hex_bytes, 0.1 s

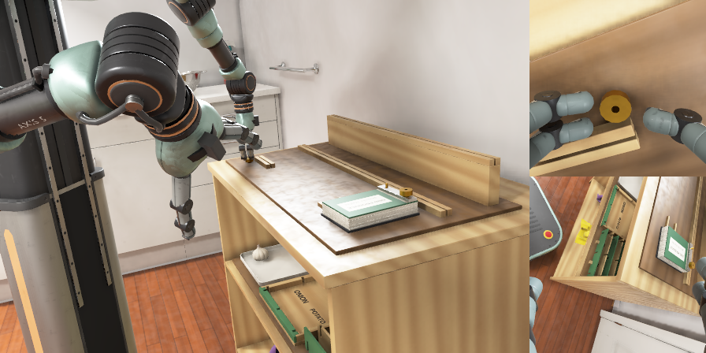R -79 180 611, 15 70 70, 58 -64 51, 126, tips 0 -75 146, 12 74 147, -12 74 147. L -84 367 1484, 0 100 -1, 7 0 100, 37, tips 0 28 129, 12 -26 130, -12 -26 130. Base. Camera 390, -3 28 96, 100 10 0

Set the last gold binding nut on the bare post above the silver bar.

8008008008008008000008008008008008008008008008007FF7FC826800800800B50800800800800800800800800800800800800
